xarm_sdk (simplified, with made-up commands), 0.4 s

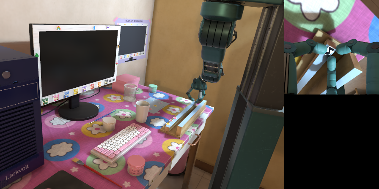R 35 -546 35, 0 0 -100, -96 28 0, 20, tips 0 -19 137, 16 9 136, -16 9 137. Base. Camera 188 798 548, 14 -92 -36, -98 -19 11
arm.set_servo_cartesian([35.2, -546.2, 34.6, -179.8, -0.1, -106.1])
arm.set_gripper_position(117)
arm.move_thumb(0.0, -18.7, 136.6)
arm.move_index(15.9, 9.2, 136.2)
arm.move_middle(-16.0, 9.2, 136.5)
base.move(0.0, 0.0, 0.0)

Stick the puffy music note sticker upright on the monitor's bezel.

arm.set_servo_cartesian([34.8, -545.7, 36.1, -179.8, -0.1, -106.1])
arm.set_gripper_position(119)
arm.move_thumb(0.0, -19.1, 136.1)
arm.move_index(16.1, 9.7, 137.0)
arm.move_middle(-16.0, 9.7, 136.7)
base.move(-0.1, 0.0, 0.0)
